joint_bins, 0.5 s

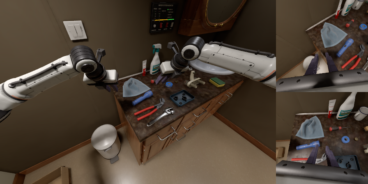R joints 94 39 -87 93 78 -69 38, 612 -134 975, 45 22 -87, 32 -94 -7, 31. L joints 77 38 -67 110 59 -92 65, 548 143 967, 50 -6 -87, -2 -100 6, 32. Torso joints 326. Base. Head 0 42. Camera 154 0 1302, 74 0 -67, 0 -100 0

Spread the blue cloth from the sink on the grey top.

116 90 128 63 133 141 78 62 129 99 111 88 113 139 127 63 128 128 128 128 128 128
